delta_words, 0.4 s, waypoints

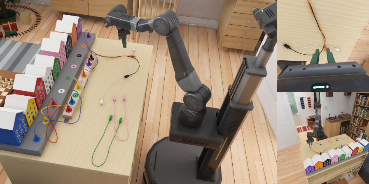R -14 993 1435, 18 98 0, -1 0 100, 24. Base. Camera 1962, 5 70 71, 100 -7 0

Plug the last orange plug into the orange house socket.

R right 30 down 44 away 10 tipaway 1 ccw 1 tipright 30 B500500500
